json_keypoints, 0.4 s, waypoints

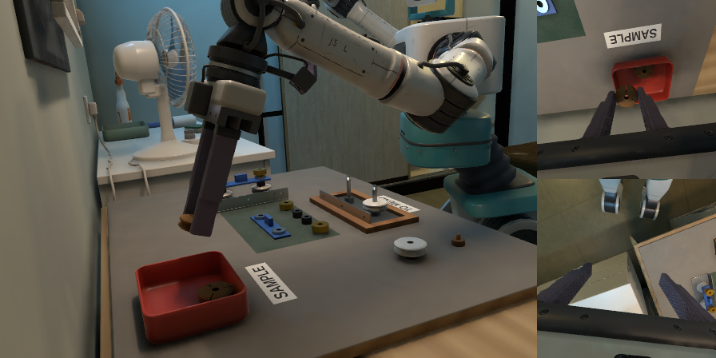R 373 8 253, 0 0 -100, 0 100 0, 128. L 473 711 106, 31 17 -94, -50 87 -1, 41. Base. Camera 295 1189 273, 17 -95 -24, -98 -16 -8
{"right": {"points": [372.3, 7.6, 373.4, 372.6, -66.2, 253.3, 372.5, 81.8, 253.5]}, "left": {"points": [435.3, 691.5, 217.8, 457.6, 737.8, 105.1, 487.9, 685.2, 105.9]}, "base": [0.0, 0.0, 0.000]}

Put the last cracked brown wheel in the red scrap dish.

{"right": {"points": [372.2, 7.9, 373.3, 372.4, -66.0, 253.2, 372.3, 82.0, 253.4]}, "left": {"points": [453.7, 726.2, 196.9, 482.9, 772.0, 86.9, 508.3, 727.8, 87.1]}, "base": [-0.1, 0.0, 0.000]}
